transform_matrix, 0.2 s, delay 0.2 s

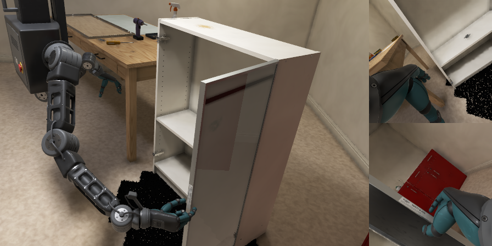R 221 -852 601, 99 13 -1, 13 -99 -1, 22, tips 15 20 124, 15 71 125, 6 43 75, -10 40 66. L 345 49 643, 0 0 -100, -100 0 0, 96, tips 15 12 123, 21 -106 124, 4 -106 125, -13 -107 122. Base. Camera -274 -1396 1321, 56 68 -48, 80 -60 8
right matrix: 0.007 0.128 0.992 0.221 -0.008 -0.992 0.128 -0.852 1.000 -0.009 -0.006 0.601; gripper: 0.022; thumb: 0.015 0.020 0.124; index: 0.015 0.071 0.125; middle: 0.006 0.043 0.075; ring: -0.010 0.040 0.066
left matrix: 0.000 -1.000 0.000 0.345 -1.000 0.000 0.000 0.049 0.000 0.000 -1.000 0.643; gripper: 0.096; thumb: 0.015 0.012 0.123; index: 0.021 -0.106 0.124; middle: 0.004 -0.106 0.125; ring: -0.013 -0.107 0.122
base: 0.000 0.000 0.000

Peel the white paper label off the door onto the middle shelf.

right matrix: 0.007 0.128 0.992 0.221 -0.008 -0.992 0.128 -0.851 1.000 -0.008 -0.006 0.601; gripper: 0.013; thumb: 0.015 0.026 0.124; index: 0.015 0.063 0.125; middle: 0.006 0.044 0.075
